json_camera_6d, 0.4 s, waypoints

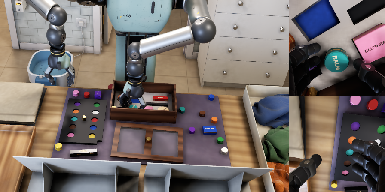R -362 -65 1795, -5 76 65, 98 -8 17, 50, tips 0 -35 145, 23 33 146, 0 33 146, -23 33 146. L -50 51 1889, -6 75 66, 81 42 -41, 54, tips 0 37 145, 23 -35 147, 0 -35 147, -23 -34 147. Base. Camera 1314, 6 -76 -65
{"right": {"position": [-0.362, -0.065, 1.795], "rotation": [-0.183, -0.642, 0.744, 0.982, -0.084, 0.169], "gripper": 0.050, "thumb": [0.000, -0.035, 0.145], "index": [0.023, 0.033, 0.146], "middle": [0.000, 0.033, 0.146], "ring": [-0.023, 0.033, 0.146]}, "left": {"position": [-0.050, 0.051, 1.889], "rotation": [0.586, -0.509, 0.631, 0.808, 0.421, -0.412], "gripper": 0.054, "thumb": [0.000, 0.037, 0.145], "index": [0.023, -0.035, 0.147], "middle": [0.000, -0.035, 0.147], "ring": [-0.023, -0.034, 0.147]}, "base": [0.000, 0.000, 0.000]}

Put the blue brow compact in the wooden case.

{"right": {"position": [-0.362, -0.065, 1.795], "rotation": [-0.183, -0.642, 0.744, 0.982, -0.083, 0.170], "gripper": 0.050, "thumb": [0.000, -0.035, 0.145], "index": [0.023, 0.033, 0.146], "middle": [0.000, 0.033, 0.146], "ring": [-0.023, 0.033, 0.146]}, "left": {"position": [-0.051, 0.046, 1.884], "rotation": [0.587, -0.509, 0.629, 0.808, 0.420, -0.413], "gripper": 0.056, "thumb": [0.000, 0.037, 0.144], "index": [0.023, -0.035, 0.147], "middle": [0.000, -0.036, 0.147], "ring": [-0.023, -0.036, 0.147]}, "base": [0.000, 0.000, 0.000]}
